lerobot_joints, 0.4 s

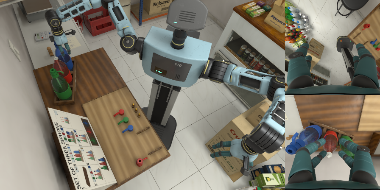R joints 54 142 -74 101 -65 77 92, 134 -639 318, 0 -1 -100, 65 76 -1, 33, tips 18 -24 131, 19 24 131, -19 24 131, -19 -24 131. L joints 143 56 -126 88 117 -101 116, 465 347 444, 0 0 -100, 0 -100 0, 112, tips 19 66 131, 19 -66 131, -19 -66 131, -19 66 131. Torso joints 840. Base. Camera 780 47 1165, -52 -14 -84, -35 94 7
{"right_j1.pos": 53.5, "right_j2.pos": 141.5, "right_j3.pos": -73.7, "right_j4.pos": 101.4, "right_j5.pos": -64.5, "right_j6.pos": 76.9, "right_j7.pos": 91.8, "right_grip.pos": 29, "right_thumb_x.pos": 18.4, "right_thumb_y.pos": -24.5, "right_thumb_z.pos": 131.2, "right_index_x.pos": 18.6, "right_index_y.pos": 24.3, "right_index_z.pos": 130.8, "right_middle_x.pos": -18.6, "right_middle_y.pos": 23.8, "right_middle_z.pos": 131.0, "right_ring_x.pos": -18.6, "right_ring_y.pos": -24.0, "right_ring_z.pos": 130.9, "left_j1.pos": 143.0, "left_j2.pos": 56.4, "left_j3.pos": -126.4, "left_j4.pos": 88.4, "left_j5.pos": 116.5, "left_j6.pos": -101.1, "left_j7.pos": 115.6, "left_grip.pos": 100, "left_thumb_x.pos": 18.6, "left_thumb_y.pos": 66.1, "left_thumb_z.pos": 131.0, "left_index_x.pos": 18.6, "left_index_y.pos": -66.1, "left_index_z.pos": 131.0, "left_middle_x.pos": -18.6, "left_middle_y.pos": -66.1, "left_middle_z.pos": 131.0, "left_ring_x.pos": -18.6, "left_ring_y.pos": 66.1, "left_ring_z.pos": 131.0, "t1.pos": 840.1, "forward.pos": 0.0, "left.pos": 0.0, "turn_left.pos": 0.0}

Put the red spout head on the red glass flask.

{"right_j1.pos": 52.8, "right_j2.pos": 141.1, "right_j3.pos": -69.8, "right_j4.pos": 123.3, "right_j5.pos": -68.1, "right_j6.pos": 70.8, "right_j7.pos": 100.5, "right_grip.pos": 29, "right_thumb_x.pos": 18.9, "right_thumb_y.pos": -24.7, "right_thumb_z.pos": 131.4, "right_index_x.pos": 18.6, "right_index_y.pos": 24.8, "right_index_z.pos": 131.0, "right_middle_x.pos": -18.6, "right_middle_y.pos": 24.2, "right_middle_z.pos": 131.1, "right_ring_x.pos": -18.6, "right_ring_y.pos": -23.7, "right_ring_z.pos": 131.0, "left_j1.pos": 143.0, "left_j2.pos": 56.3, "left_j3.pos": -126.3, "left_j4.pos": 88.3, "left_j5.pos": 116.6, "left_j6.pos": -101.1, "left_j7.pos": 115.6, "left_grip.pos": 100, "left_thumb_x.pos": 18.6, "left_thumb_y.pos": 66.1, "left_thumb_z.pos": 131.0, "left_index_x.pos": 18.6, "left_index_y.pos": -66.1, "left_index_z.pos": 131.0, "left_middle_x.pos": -18.6, "left_middle_y.pos": -66.1, "left_middle_z.pos": 131.0, "left_ring_x.pos": -18.6, "left_ring_y.pos": 66.1, "left_ring_z.pos": 131.0, "t1.pos": 839.8, "forward.pos": 0.1, "left.pos": 0.0, "turn_left.pos": 0.0}
